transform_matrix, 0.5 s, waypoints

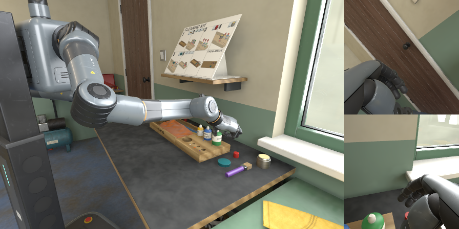R 420 -610 108, 49 29 -82, 52 -85 1, 56, tips 17 11 124, 27 83 125, 6 83 125, -13 40 66. L 432 261 164, 47 18 -86, -81 -30 -50, 25, tips 17 -26 123, 25 -67 124, 6 -67 124, -14 -67 121. Camera -308 -841 417, 79 54 -29, 56 -83 -1
right matrix: 0.696 0.525 0.489 0.420 0.437 -0.851 0.291 -0.610 0.569 0.012 -0.822 0.108; gripper: 0.056; thumb: 0.017 0.011 0.124; index: 0.027 0.083 0.125; middle: 0.006 0.083 0.125; ring: -0.013 0.040 0.066
left matrix: 0.349 -0.810 0.471 0.432 -0.937 -0.300 0.178 0.261 -0.003 -0.504 -0.864 0.164; gripper: 0.025; thumb: 0.017 -0.026 0.123; index: 0.025 -0.067 0.124; middle: 0.006 -0.067 0.124; ring: -0.014 -0.067 0.121

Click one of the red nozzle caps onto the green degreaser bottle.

right matrix: 0.625 0.732 0.269 0.428 0.679 -0.681 0.275 -0.647 0.385 0.010 -0.923 0.090; thumb: 0.017 0.010 0.124; middle: 0.006 0.084 0.125
left matrix: 0.351 -0.810 0.471 0.432 -0.937 -0.302 0.179 0.262 -0.003 -0.503 -0.864 0.164; thumb: 0.017 -0.026 0.124; index: 0.026 -0.068 0.125; middle: 0.006 -0.068 0.124; ring: -0.014 -0.068 0.121
